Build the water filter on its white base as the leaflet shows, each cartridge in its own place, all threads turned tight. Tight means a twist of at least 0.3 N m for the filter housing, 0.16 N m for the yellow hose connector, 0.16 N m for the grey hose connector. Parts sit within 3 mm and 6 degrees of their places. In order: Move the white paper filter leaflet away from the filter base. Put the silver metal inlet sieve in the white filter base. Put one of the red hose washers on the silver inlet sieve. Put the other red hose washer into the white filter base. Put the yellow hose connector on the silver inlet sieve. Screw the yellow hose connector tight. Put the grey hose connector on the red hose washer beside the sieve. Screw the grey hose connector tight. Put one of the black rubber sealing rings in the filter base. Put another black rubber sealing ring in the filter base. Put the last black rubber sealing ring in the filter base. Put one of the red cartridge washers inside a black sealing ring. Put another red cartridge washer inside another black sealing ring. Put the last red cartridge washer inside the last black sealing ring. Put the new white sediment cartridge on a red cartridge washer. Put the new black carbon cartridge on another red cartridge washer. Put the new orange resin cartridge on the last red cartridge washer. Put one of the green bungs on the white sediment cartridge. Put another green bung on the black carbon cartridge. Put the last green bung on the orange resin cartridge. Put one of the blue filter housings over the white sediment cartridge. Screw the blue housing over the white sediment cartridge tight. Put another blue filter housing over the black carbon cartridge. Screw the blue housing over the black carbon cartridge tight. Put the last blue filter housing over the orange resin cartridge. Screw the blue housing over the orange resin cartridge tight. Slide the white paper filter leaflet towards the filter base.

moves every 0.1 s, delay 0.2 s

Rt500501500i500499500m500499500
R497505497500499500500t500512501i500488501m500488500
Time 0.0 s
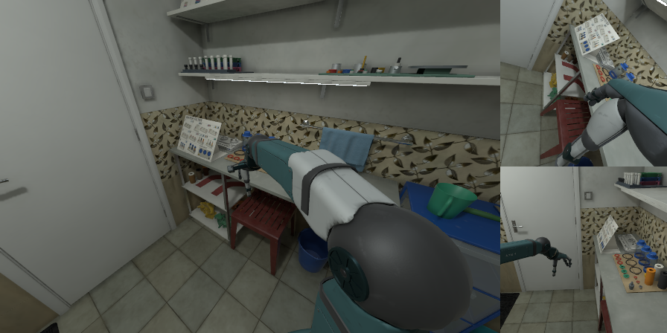C530 R498601384499600500472500596096t515488623i521606624m504606625e536540273

R492512492500498500500t500512501i500486501
R487520486500496500500t500514501i500487500m500488500
R482527481500494500500t500512500i500488500m500488500
R480531478500493500500t500512500i500489500m500488500
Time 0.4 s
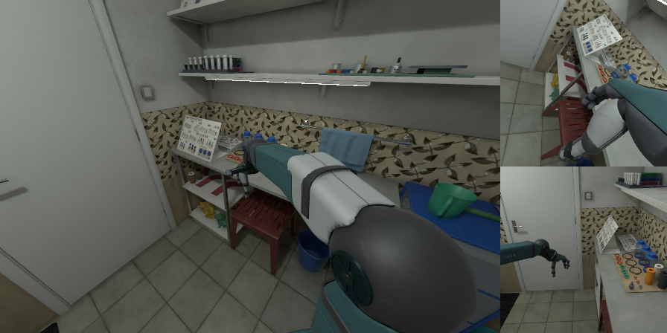C530 R496604382499600500470500595080t515499624i521593625m504595625e536540273

R478533476500492500500t500505500i500495500m500494500
R478532477500493500500t500504500i500497500m500495500
R480529480500493500500t500504500i500497500m500499500
R483524483500494500500t501515498i500490499m500495499
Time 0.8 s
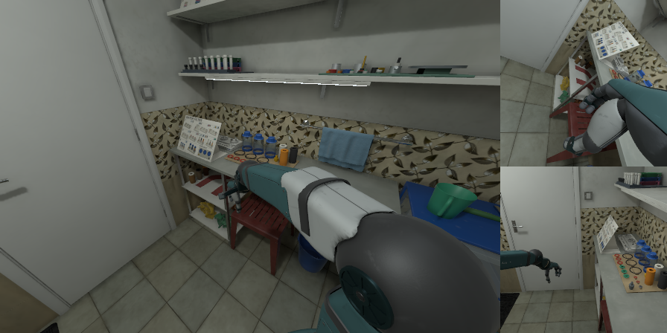C530 R488618373500600500460500592057t515511625i521582625m504584625e536540270

R486519486499496500500t500505500i500496500m500497500
R491512490499497500500t500497500i500503500m500499500
hold
hold
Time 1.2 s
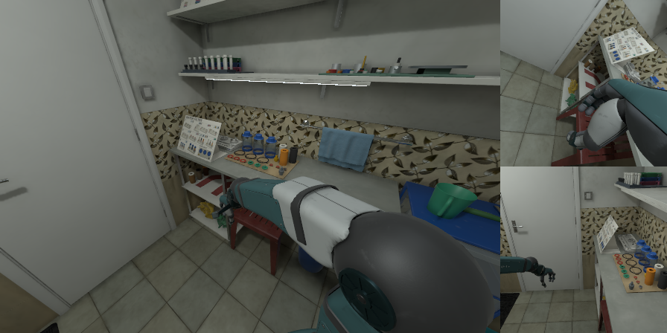C530 R481628366500600500453500588043t516519624i521575625m504580625e536540271

R499500499
hold
R499499500
R500495500e500495500
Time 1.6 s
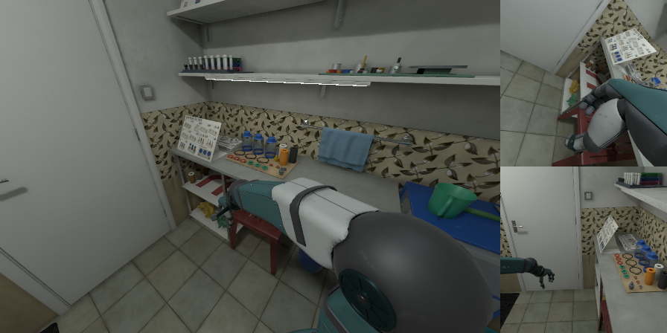C530 R481628365500600500452500588052t515514624i521580625m504580625e536540271

R500490500e500489500
R500485500e500484500
R500482500e500481500
R500478500e501479499
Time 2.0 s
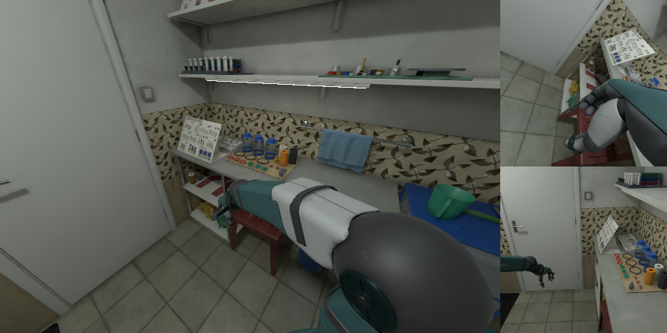C530 R481628365500600500452500588052t515514624i521580625m504580625e536541271

R500474500e501479498
R500475500e501479498
R500478500e500479499
R500479501e500479500
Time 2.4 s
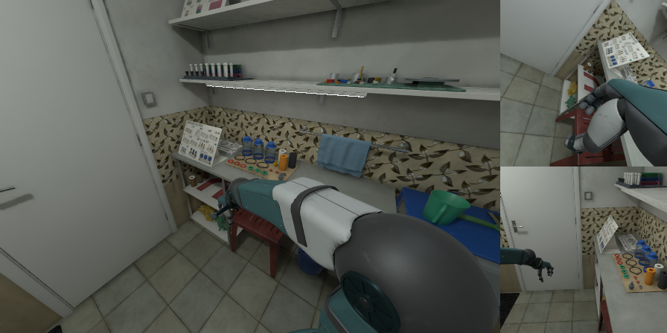C530 R481627365500600500452500588052t515514624i521580625m504580625e536541270

R500479501e500480500
R500481500e500480500
R500480500e500480499
R500480500e500480499
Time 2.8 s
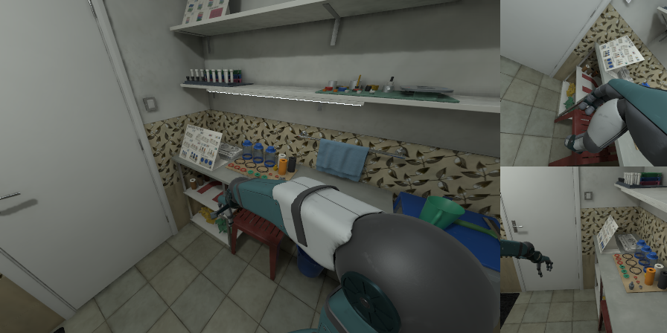C530 R481626365500600500452500588052t515514624i521580625m504580625e536541270

R501481500e500480500
R500480500e500479500
R500478500e500479499
R500480500e500479500
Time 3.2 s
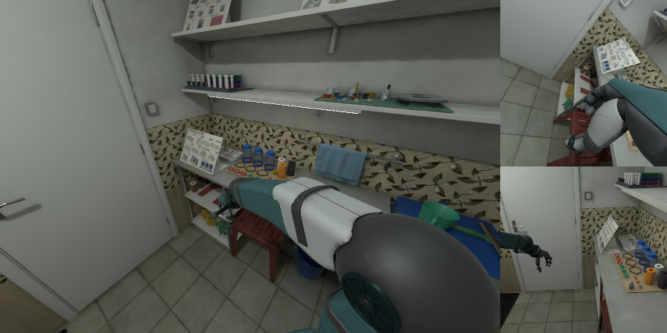C530 R481627365500600500452500588052t515514624i521580625m504580625e536540270

R500480500e500479500
R500480500e500479500
R500479500e500479500
R500479500e500479500
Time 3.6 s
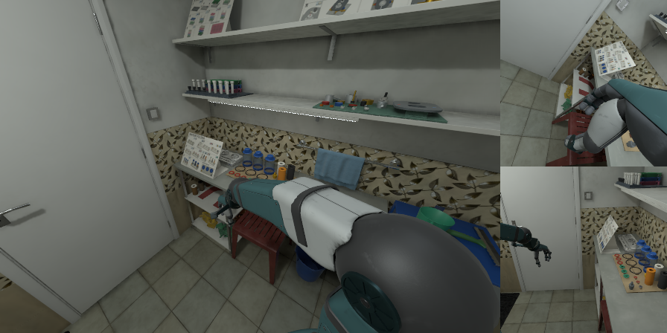C530 R481627365500600500452500588052t515514624i521580625m504580625e536541270

R500478500e500479499
R500479500e500479500
R500480500e500479500
R500481500e500479500
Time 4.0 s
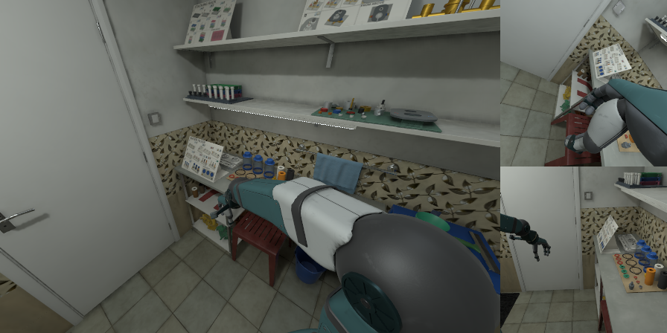C530 R481626365500600500452500588052t515514624i521580625m504580625e536541270

R500481500e500479500
R501484500e499479501
R501489500e499483502
R500493500e499490501
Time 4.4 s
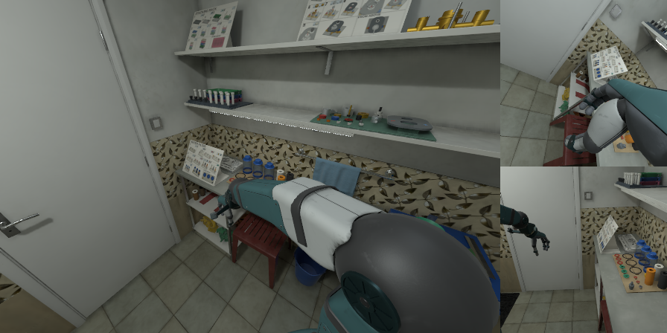C530 R481627365500600500452500588052t515514624i521580625m504580625e536541270

hold
R500499500
hold
hold
B501500501
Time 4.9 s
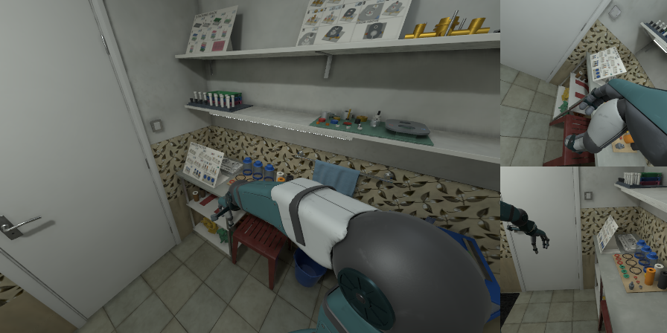C530 R481629365500600500452500588052t515514624i521580625m504580625e536540271

B505500505
B512500511
B520500519
B527501525
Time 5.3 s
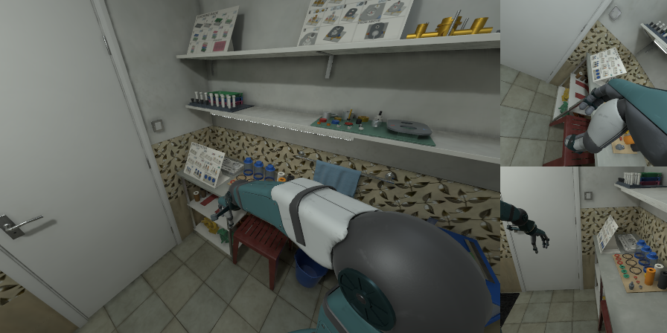C530 R481628365500600500452500588052t515514624i521580625m504580625e536540271

R499500501 B534501532
B540501537
B546502542
B552502548
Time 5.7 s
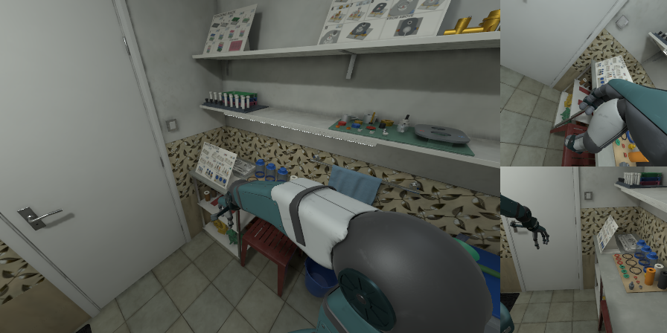C530 R481628365500600500452500588052t515514624i521580625m504580625e536540269

B557503551
B560503555
R499500500 B564503559
B567504561
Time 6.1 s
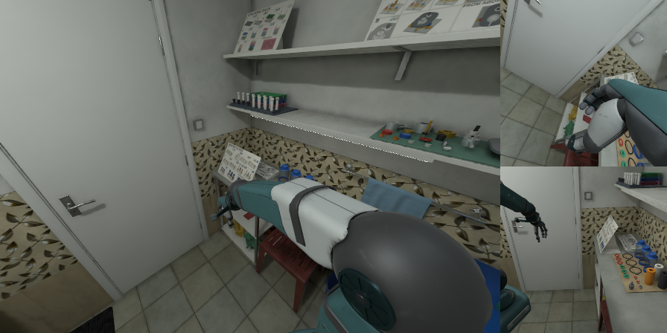C530 R481628365500600500452500588052t515514624i521580625m504580625e537540268

B570504565
B571504565
B572505565
B572505566
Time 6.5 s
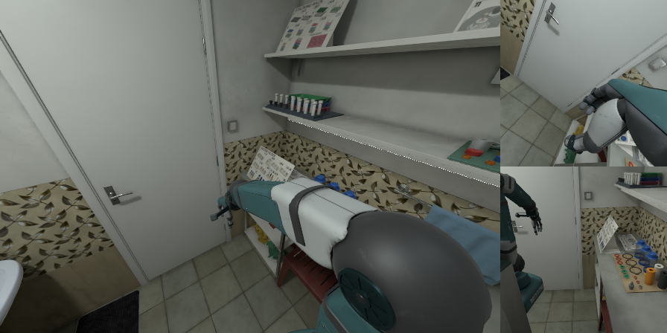C530 R480628365500600500452500588052t515514624i521580625m504580625e537540267

B570504563
B568504561
B567504561
B564504558
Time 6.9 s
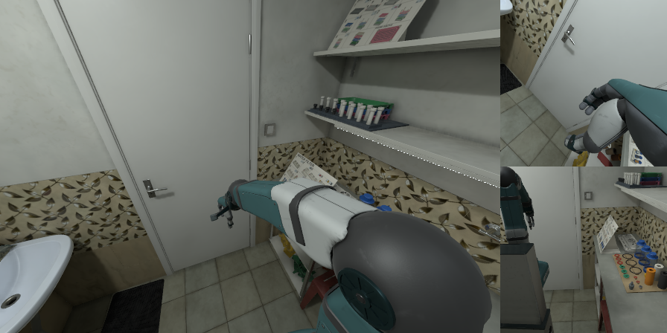C530 R480629365500600500452500588052t515514624i521580625m504580625e537540267

B560504554
B555503550
B550503544
B545502540
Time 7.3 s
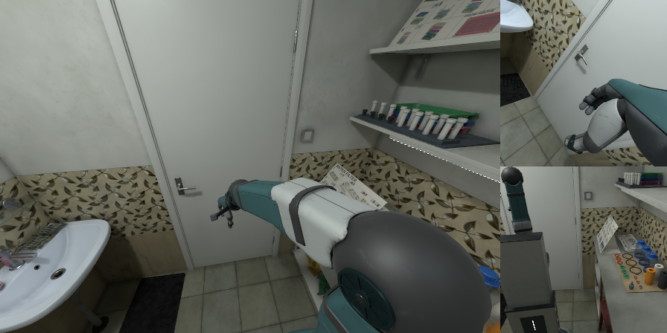C530 R480629365500600500452500588052t515514624i521580625m504580625e537540268

B539502534
B532502529
B525501523
B518501515
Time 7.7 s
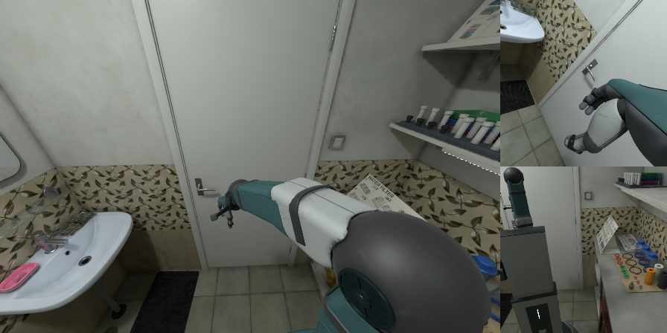C530 R481629365500600500452501588052t515514624i521580625m504580625e537540269

R502500500 B511501509
hold
B502501498
B503501492
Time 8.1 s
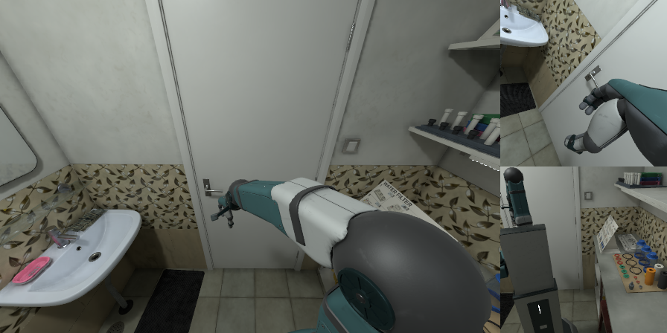C530 R481629365500600500452500588052t515514624i521580625m504580625e536540270

B507501484
B510501476
B512501467
B515500459
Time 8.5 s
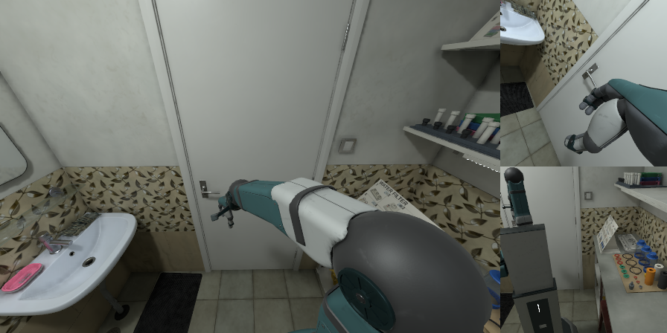C530 R481629365500600500452500588052t515514624i521580625m504580625e536540270

B517500453
B520500446
R501500501 B522499440
B524499432
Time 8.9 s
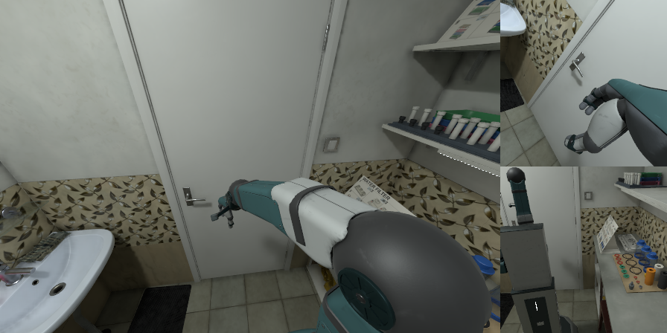C530 R481629365500600500452500588052t515514624i521580625m504580625e536540270

R501500501500501501500 B526499427
B528498423
R500500501500500500500 B530498417
R501500501 B531497415
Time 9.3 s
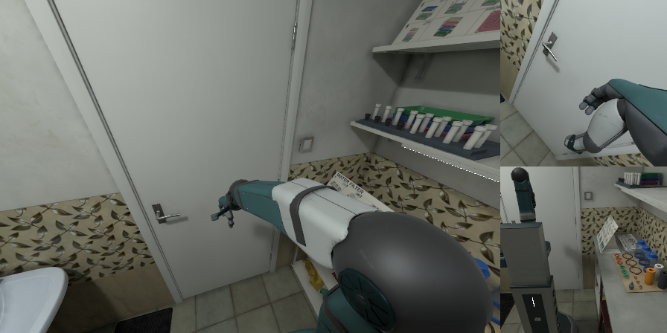C530 R481628366500600500453500588052t515514624i521580625m504580625e536540269

B532497412
B533497412
B533497411
B534496410
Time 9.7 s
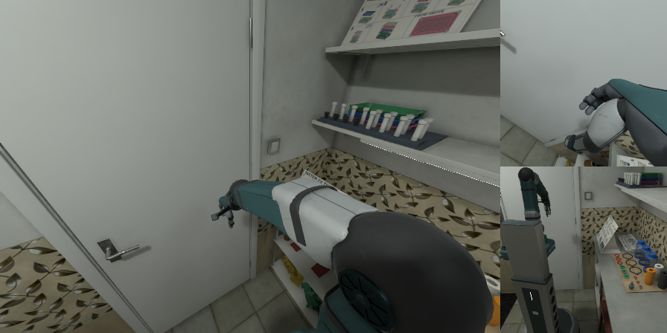C530 R481628366500600500453500588052t515514624i521580625m504580625e536540269

B534496410
B534496413
B534496415
B533496417
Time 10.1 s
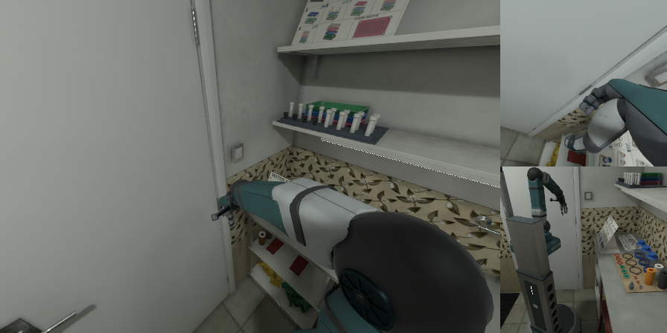C530 R481629366500600500453500588052t515514624i521580625m504580625e536540269

B532496420
B531496424
B530497428
R500500500 B528497433
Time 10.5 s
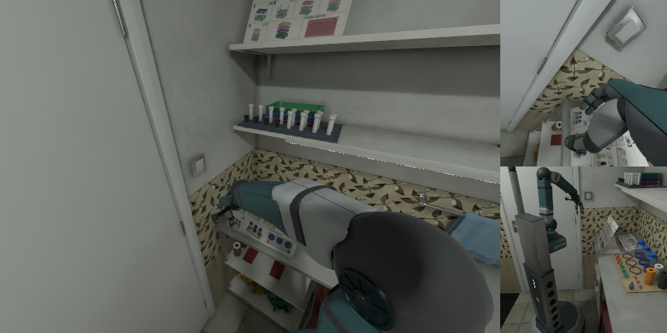C530 R481628366500600500453500588052t515514624i521580625m504580625e536540269

B526497435
B524497441
B523497446
B521498452
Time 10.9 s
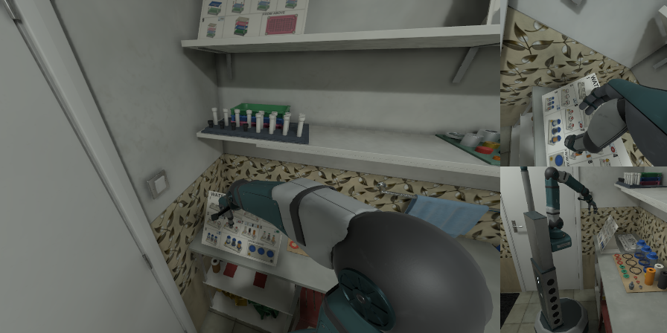C530 R481629365500600500453500588052t515514624i521580625m504580625e536540269

B518498457
B515498461
R500499499 B513498466
B511498473
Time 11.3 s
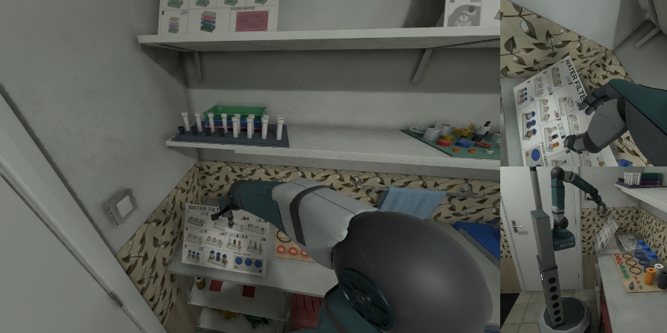C530 R481629365500600500453500588052t515514624i521580625m504580625e536540270

B508498480
B505498487
R500500498 B502498493
R500500499
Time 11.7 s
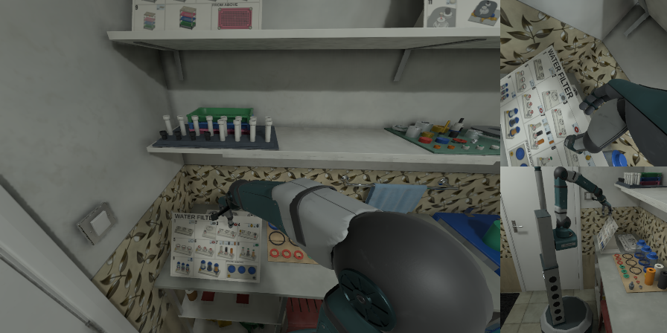C530 R481628365500600500453500588052t515514624i521580625m504580625e536540270

hold
hold
hold
hold
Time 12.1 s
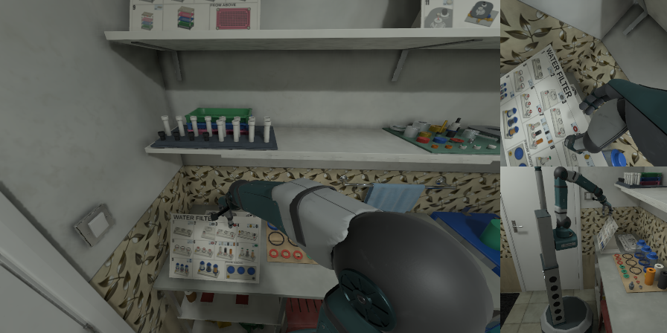C530 R481628365500600500453500588052t515514624i521580625m504580625e536540271

hold
hold
R496503506498503501500t500505500i500495500m500495500 B500500500
R492506513495507503500
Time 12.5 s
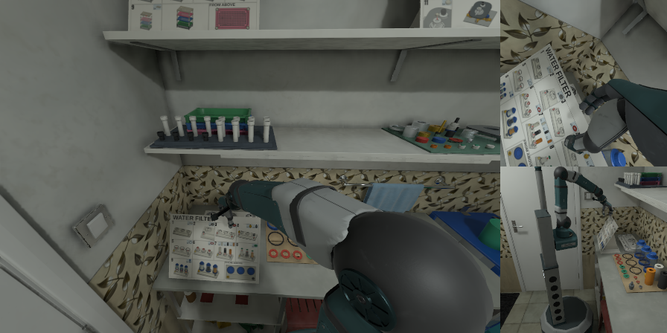C530 R481628365500600500453500588052t515514624i521580625m504580625e536540271

R488509520492511504500t500505500i500495500m500495500
R486511524491513505500t499500500i500499500m500499500
R484511525490514505500t500507499i500495499m500498499
R484512526490514505500t500502500i500498500m500498500
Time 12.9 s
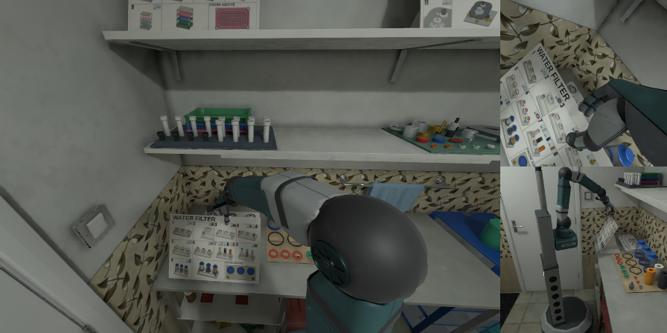C530 R477631371495599491464506593042t515518624i521575625m504575625e532541278

R484512526491515505500t501511498i500493499m500496499
R485512525491515504500t500499501i500501501m500501501
R487510522492513503500m500500501
R489509519494511503500
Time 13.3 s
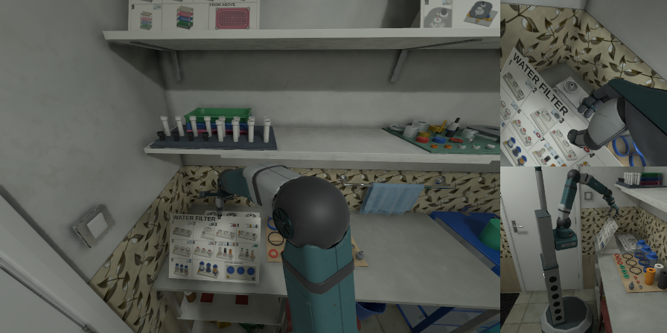C530 R469636382485596478484519597031t516525623i521570625m504572624e524545293

R491507514496508502500t500498500
R494504509497506502500
R497502505
hold
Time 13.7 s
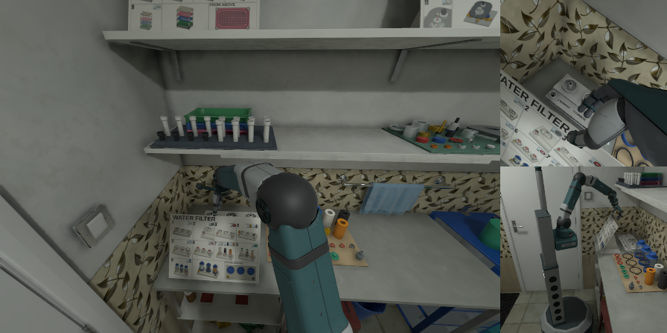C530 R464640389478594473497527596037t515521625i521573626m504573626e519550303

R501500500500500500500
hold
R500501500
R500505498497500498500
R499510496493500497500
R499514496491500496500
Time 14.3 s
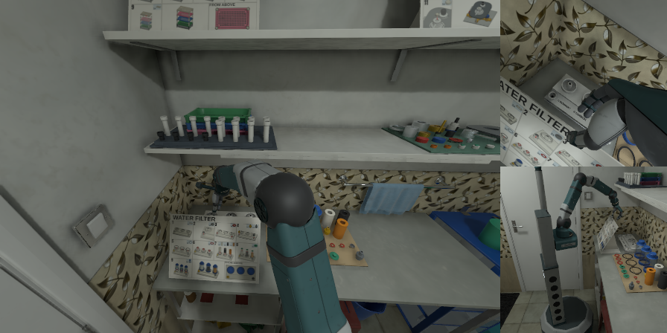C530 R464641390477593472500529596037t515520624i521573626m504573626e518550304

R499515495490500495500
R499515494490500495500
R499514495491500495500
R499511497493500496500
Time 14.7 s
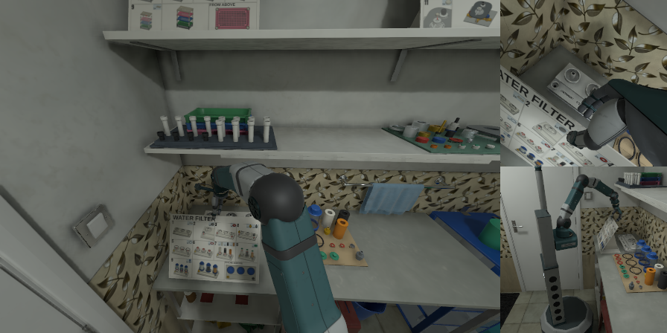C530 R463646387482590461502540592037t515520624i521573626m504573626e515554309

R499507498496500498500
R500503498498500499500
hold
hold
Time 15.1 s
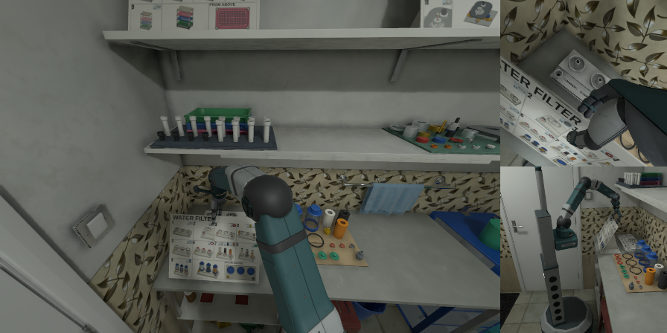C530 R463651385487587451504549587037t515520624i521573626m504573626e512558313

Rt500505500i500494500m500494500
hold
Rt500505500i500494500m500494500
Rt500504500i500494500m500494500
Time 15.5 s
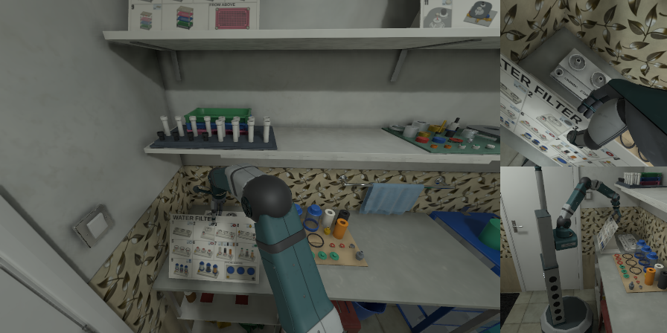C530 R463651385488586451505550586032t515523624i521570626m504570626e512558314

Rt500504500i500494500m500494500
Rt500504500i500493500m500494500
Rt500505500i500493500m500494500
Rt500505500i500493500m500494500
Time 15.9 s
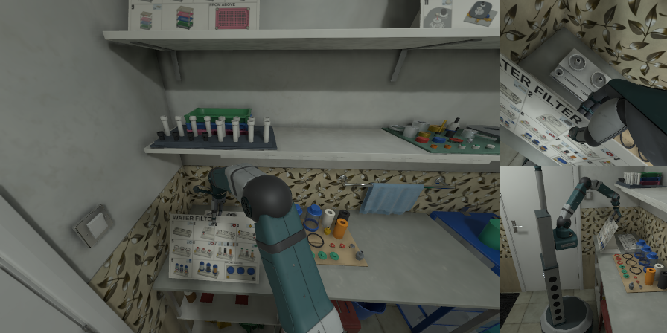C530 R463651385488586451505550587021t515527624i521564626m504563626e512558314

Rt500505500i500493499m500494499
Rt500505500i500493499m500494499
Rt500505500m500495500
Rt500505500i500499500
